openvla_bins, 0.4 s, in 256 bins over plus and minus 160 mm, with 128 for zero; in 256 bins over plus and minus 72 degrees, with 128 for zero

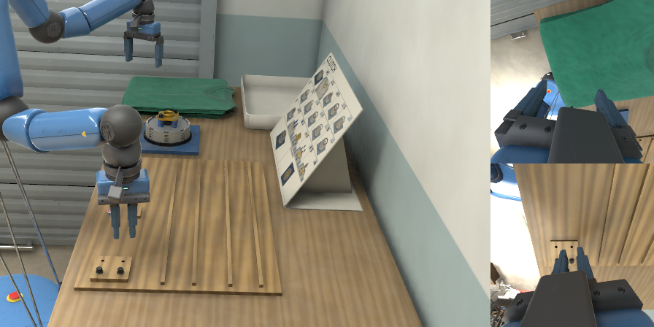R -237 129 1229, -7 88 46, 97 -4 23, 20. L -321 -327 1990, -7 89 46, 93 22 -28, 94. Base. Camera 777, 7 -89 -46

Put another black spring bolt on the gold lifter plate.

127 160 103 130 100 114 53 128 128 128 128 128 128 255 128 128 128
